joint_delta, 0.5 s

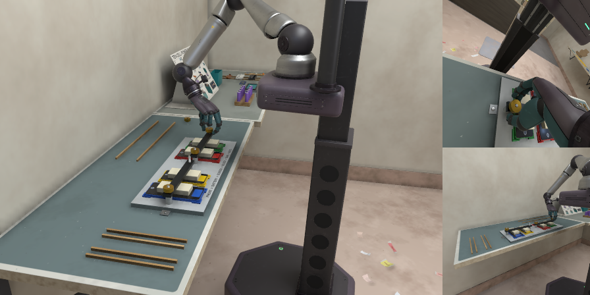R joints 36 68 41 102 146 -65 38, 366 -17 65, 0 0 -100, -97 26 0, 37, tips 15 21 125, 24 72 125, 6 73 126, -10 40 63, -22 40 56. Torso joints 793. Base. Camera -136 1280 573, 30 -87 -39, -94 -33 1

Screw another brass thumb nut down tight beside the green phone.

R394488497538317429318499t500500500i500500500m500500500r500500502l501500503 B500500500
